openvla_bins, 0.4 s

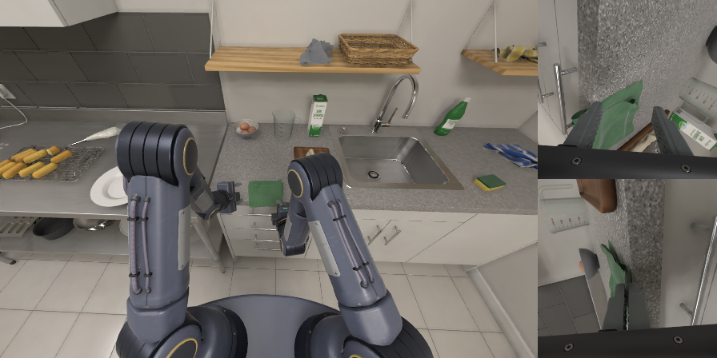R 40 104 825, -17 -49 86, -2 87 49, 3. L -123 55 801, 31 -12 94, -7 -99 -10, 56. Base. Head 3 48. Camera 695, 0 -67 -74

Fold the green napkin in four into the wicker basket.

128 128 128 128 128 128 0 128 156 139 176 128 140 130 128 128 128 128 128
